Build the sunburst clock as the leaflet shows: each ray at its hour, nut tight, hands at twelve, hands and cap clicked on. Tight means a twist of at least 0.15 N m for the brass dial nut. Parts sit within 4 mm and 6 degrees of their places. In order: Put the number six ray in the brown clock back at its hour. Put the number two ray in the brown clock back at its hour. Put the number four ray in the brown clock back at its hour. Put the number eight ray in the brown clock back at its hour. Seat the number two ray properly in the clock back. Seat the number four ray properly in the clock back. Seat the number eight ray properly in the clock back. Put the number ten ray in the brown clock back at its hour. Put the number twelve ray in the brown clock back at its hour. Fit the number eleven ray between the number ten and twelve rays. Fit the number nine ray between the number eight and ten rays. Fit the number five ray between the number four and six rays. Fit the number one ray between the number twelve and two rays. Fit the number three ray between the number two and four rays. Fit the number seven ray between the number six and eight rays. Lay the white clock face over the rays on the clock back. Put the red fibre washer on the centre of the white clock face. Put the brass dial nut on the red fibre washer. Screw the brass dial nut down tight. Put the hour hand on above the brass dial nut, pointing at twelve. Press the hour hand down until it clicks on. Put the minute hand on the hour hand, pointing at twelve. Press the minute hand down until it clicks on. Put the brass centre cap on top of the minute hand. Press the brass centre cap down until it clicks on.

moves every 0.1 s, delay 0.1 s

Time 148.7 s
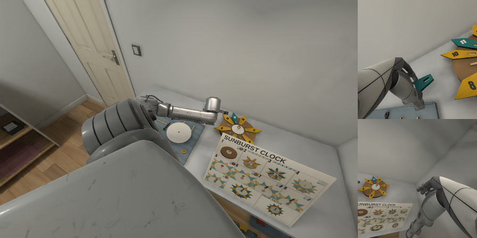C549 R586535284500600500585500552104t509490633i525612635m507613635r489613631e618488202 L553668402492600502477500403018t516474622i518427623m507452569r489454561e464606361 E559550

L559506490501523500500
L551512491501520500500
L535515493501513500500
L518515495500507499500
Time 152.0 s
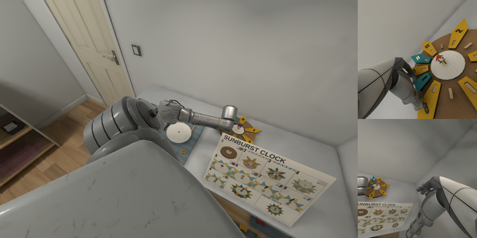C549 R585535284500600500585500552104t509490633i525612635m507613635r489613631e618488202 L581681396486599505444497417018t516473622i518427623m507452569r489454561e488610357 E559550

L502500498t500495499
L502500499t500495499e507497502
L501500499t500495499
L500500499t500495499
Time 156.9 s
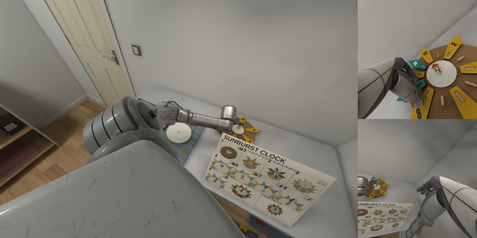C549 R585535284500600500585500552104t509490633i525612635m507613635r489613631e618488202 L586679393499600500444500417011t517468623i518431624m507453580r489457571e485612357 E559550

Lt501495498i501506498m500500496r500500497
L500499500t500494498m500500497r500500497
L500500500500501500500t500494498m500500497r500500497
L499500499t500494498m500500497r500500497
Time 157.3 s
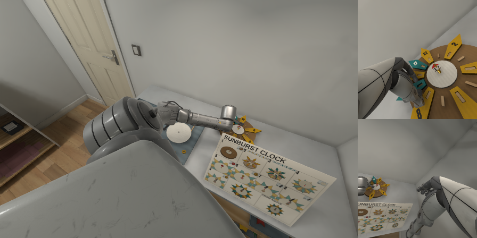C549 R585535284500600500585500552104t509490633i525612635m507613635r489613631e618488202 L587679393499600500443500418011t516469622i518431624m507453575r489457567e486611357 E559550

L499500499t500494498m500500497r500499497
hold
Lt500494499m500499497r500499498
hold
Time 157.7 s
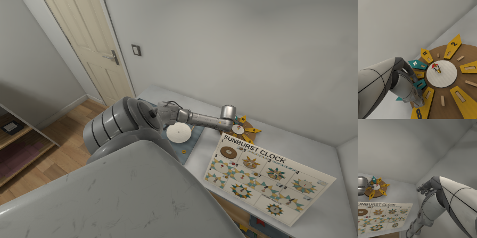C549 R585535284500600500585500552104t509490633i525612635m507613635r489613631e618488203 L587679393499600500443500418011t517469622i518431624m507453572r489456563e486611357 E559550

Lt500496499i500504499m500500499r500499499
Lt500499500i500501500m500501501r500500501
Lt500501500i500499500m500501502
hold
Lt500501500i500499500
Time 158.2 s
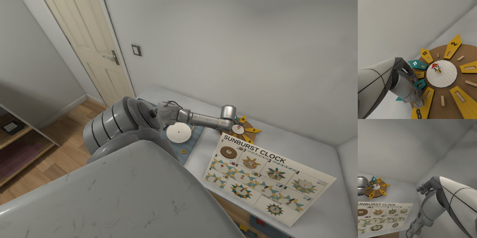C549 R585535284500600500585500552104t509490633i525612635m507613635r489613631e618488202 L586680393499600500443500418011t516469622i518430624m507453571r489455563e486611357 E559550

Lt500502500i500499500
Lt500503500i500497500
Li500497500
Lt499504500i499496500
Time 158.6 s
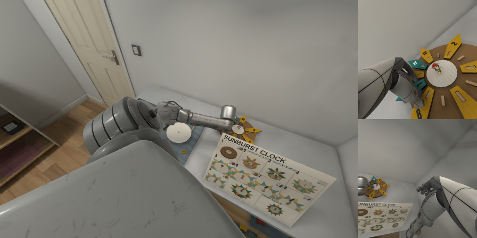C549 R585535284500600500585500552104t509490633i525612635m507613635r489613631e618488202 L586680393499600500443500418013t516470622i518429623m507453572r489455564e486611357 E559550

hold
Li499497501
L500497498
L500494498t499504500
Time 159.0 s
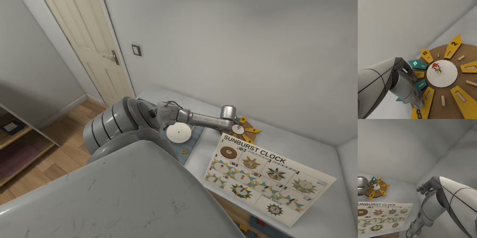C549 R585535284500600500585500552104t509490633i525612635m507613635r489613631e618488202 L586680393499600500443500418015t516471622i518427623m507453572r489455564e485611357 E559550

L500490499t500501500
L500487499t500499500i500501500m500500503r500501503
L499485499t500498500m500500506r500501505
L499485499m500500506r500501506e501493506
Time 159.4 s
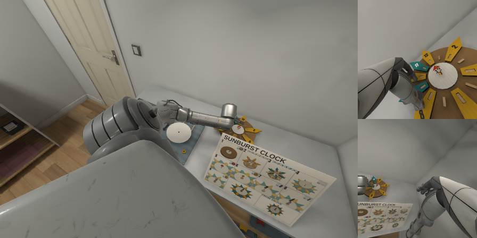C549 R585535284500600500585500552104t509490633i525612635m507613635r489613631e618488202 L586676393499600500443500418018t516473622i517426624m507453574r489456565e485610358 E559550

L500490499m500500505e502494505
Lr500500503
hold
hold
L498489498t499503500i499496500
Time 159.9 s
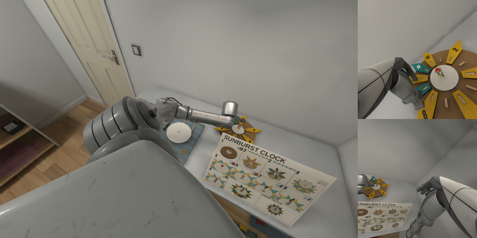C549 R585535284500600500585500552104t509490633i525612635m507613635r489613631e618488202 L587673393499600500443500418016t516472622i517427624m507453580r489457571e484608359 E559550

L494479497t499506500i499494500
L477476496
L458480493
L445490491500499500500e449490506
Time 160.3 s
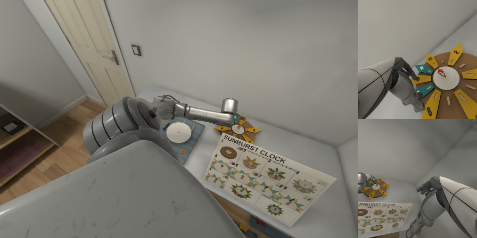C549 R585535284500600500585500552104t509490633i525612635m507613635r489613631e617488202 L582666393500600500443500418024t515477622i517421624m507453580r489457571e478606362 E559550

L439499490499498500500
L437504490499496501500
L438506490499494501500
L438506489499492501500e450489490
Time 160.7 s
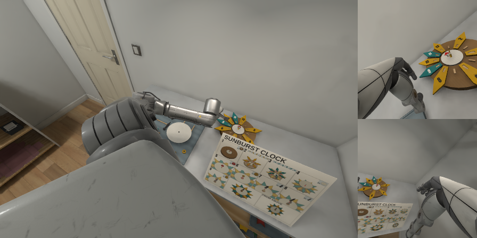C549 R585535284500600500585500553104t509490633i525612635m507613635r489613631e618488202 L558664389500600500446500416025t515478622i517421624m507453580r489457571e455602362 E559550

L437505489500489501500e452488488
L437504490500486500500e454490484
L437503490500482500500e458492481
L437503490500478501500e462494479
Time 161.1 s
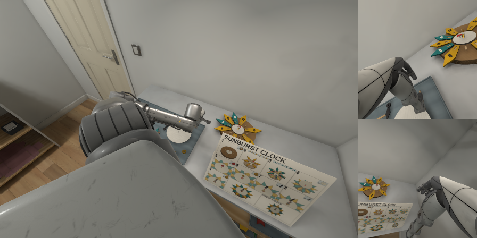C549 R586535284500600500585500552104t509490633i525612635m507613635r489613631e618488202 L531666385500600500460500408025t515478622i517421624m507453580r489457571e432597356 E559550

L438503490500474501500e466498476
L440503490500471501500e471502475
L443503490500470501500e476505475
L447504491500470501500e481508474
